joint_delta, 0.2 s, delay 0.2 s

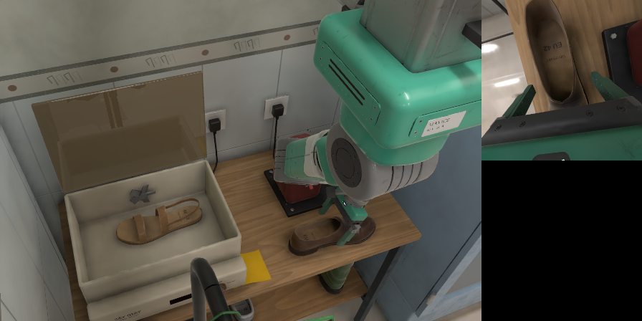R joints -3 43 112 67 135 81 4, 278 -221 57, 1 37 -93, 100 -3 0, 109. Torso joints 361. Camera -346 370 1204, 62 -27 -74, -36 -93 4

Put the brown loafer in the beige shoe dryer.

R527487491450498471511500
